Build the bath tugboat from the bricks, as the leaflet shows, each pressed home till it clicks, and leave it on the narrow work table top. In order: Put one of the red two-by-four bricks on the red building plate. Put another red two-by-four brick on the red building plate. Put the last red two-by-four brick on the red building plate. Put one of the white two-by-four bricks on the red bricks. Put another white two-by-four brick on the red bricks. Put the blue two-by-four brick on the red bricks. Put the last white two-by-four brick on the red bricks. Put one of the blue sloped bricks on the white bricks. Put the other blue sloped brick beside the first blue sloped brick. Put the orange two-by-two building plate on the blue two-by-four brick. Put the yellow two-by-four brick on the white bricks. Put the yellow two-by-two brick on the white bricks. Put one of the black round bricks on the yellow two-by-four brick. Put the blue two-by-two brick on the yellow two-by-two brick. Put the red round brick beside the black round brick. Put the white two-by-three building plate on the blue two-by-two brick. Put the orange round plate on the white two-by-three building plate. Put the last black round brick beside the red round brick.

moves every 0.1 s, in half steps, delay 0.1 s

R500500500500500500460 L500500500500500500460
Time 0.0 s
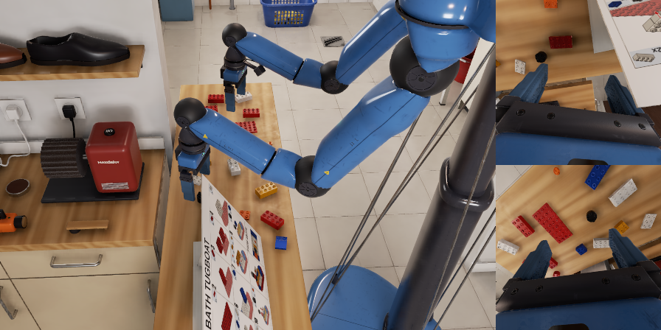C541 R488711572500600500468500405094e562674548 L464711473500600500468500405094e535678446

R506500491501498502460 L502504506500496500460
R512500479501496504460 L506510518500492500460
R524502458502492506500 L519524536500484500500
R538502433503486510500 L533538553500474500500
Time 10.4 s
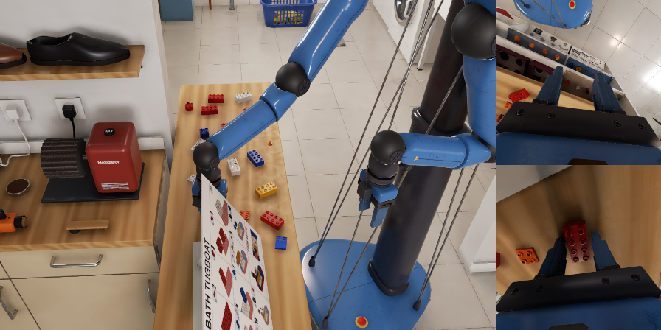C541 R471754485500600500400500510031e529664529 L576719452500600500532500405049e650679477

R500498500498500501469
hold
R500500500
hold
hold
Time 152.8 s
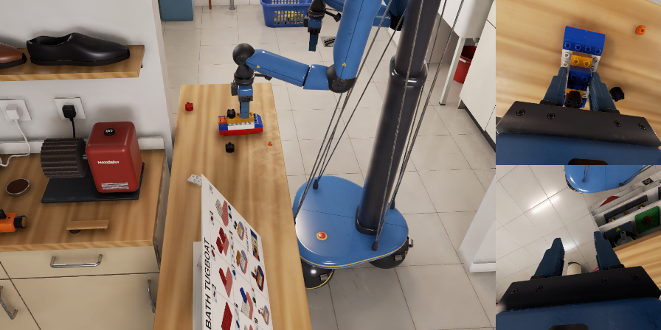C541 R566719684500600500477500403050e641679665 L495738594500600500511500401043e572688571

L500492500
L500478500
L498460501
L497446502500500500506
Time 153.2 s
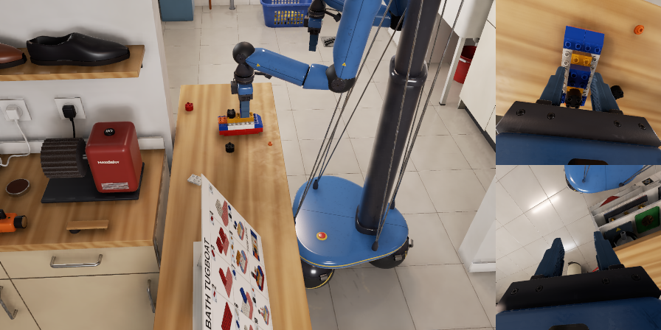C541 R566719684500600500477500403050e641679665 L495735594500600500511500401043e571688572

L475450516500508500500
L440466536499518498500
L415482549499522498500
L405492556500526500500
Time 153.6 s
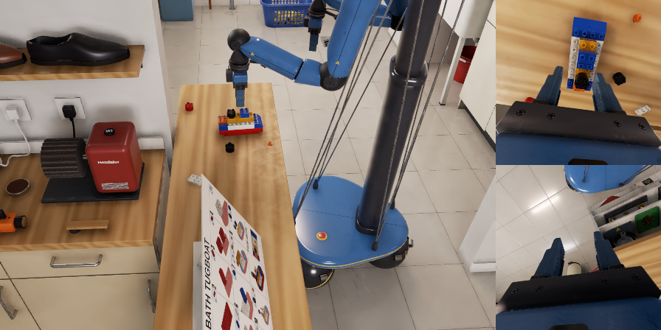C541 R566719684500600500477500403050e641679665 L486725599500600500502500400049e557685576

L403496558500528500500
L403494558500526500500
L405494556501526502500
L405496556501526502500
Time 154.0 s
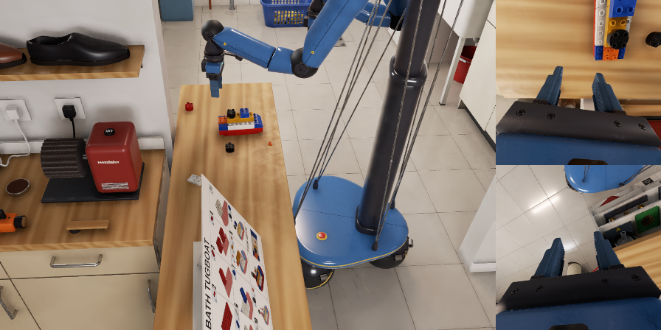C541 R566719684500600500477500403050e641679665 L465724612501600499482500402049e536676586

L408498554501526502500
L413498551501524502500
L429498542501520502500
L452498530501514502500
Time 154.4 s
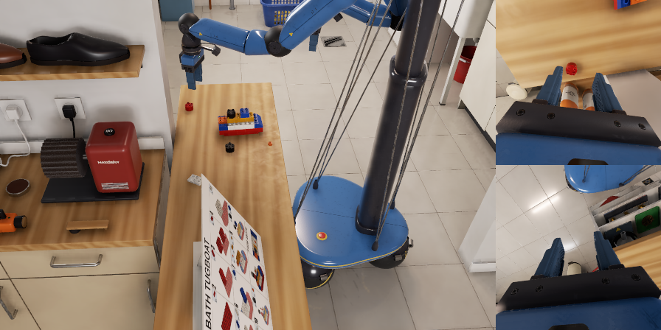C541 R566719684500600500477500403050e641679665 L446724624501600500464500407049e517660594

L475500516
L492500506501502502500
L500498500
hold
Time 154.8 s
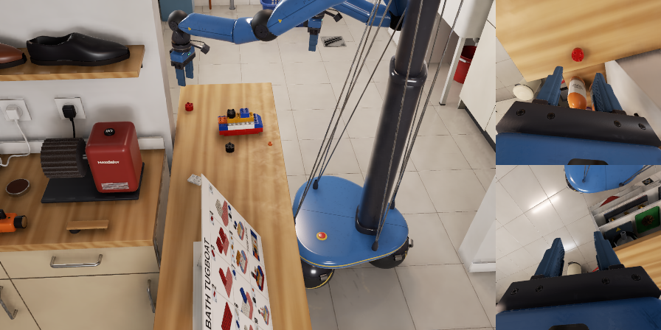C541 R566719684500600500477500403050e641679665 L441724627501600500460500409049e514655596

hold
R500504500 L500506500
R500516500e500516500 L500516500e502518499
R500530500e498534501 L500530500e502536499
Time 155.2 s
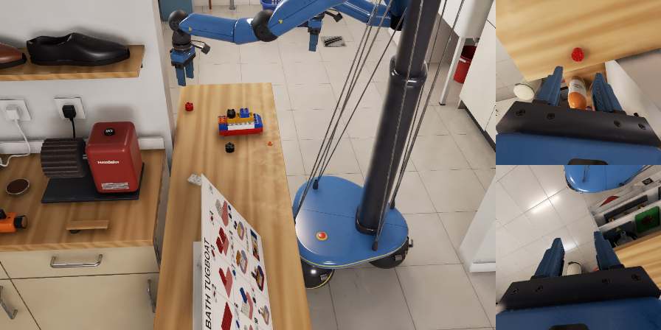C541 R566720684500600500477500403050e642680664 L441725627500600500460500409049e514657596

R500542500e500542500 L500544500e500542500
R500552500e502540499 L500552500e498538501
R500550500e502540499 L500548500e500540500
R500542500e500540500 L500542500e500542500
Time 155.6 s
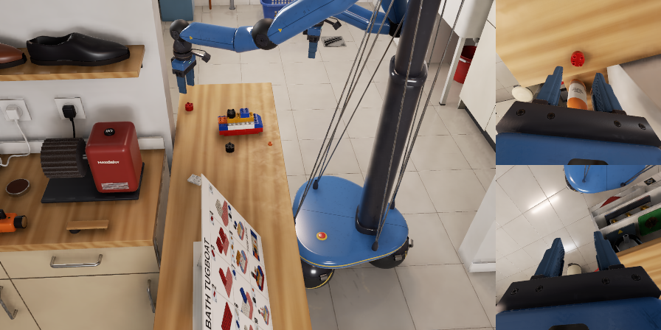C541 R566731684500600500477500403050e642690664 L441735627501600500460500409049e514666596

R500536500e500540500 L500536500e500542500
R500538500e500540500 L500538500e500542500
R500536500e498542501 L500536500e502542499
R500524500e497540500 L500524500e503542500
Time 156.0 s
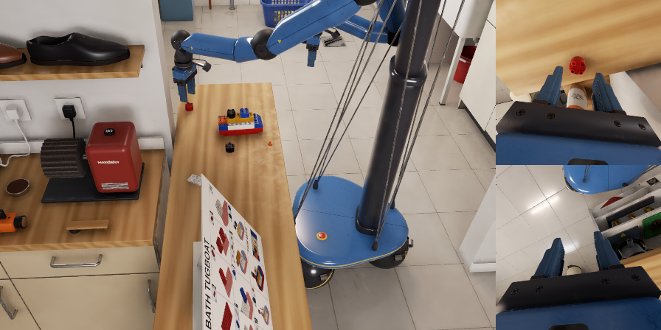C541 R566740684500600500477500403050e642699664 L441744627500600500460500409049e514675596

R500510500 L500510500
hold
hold
hold
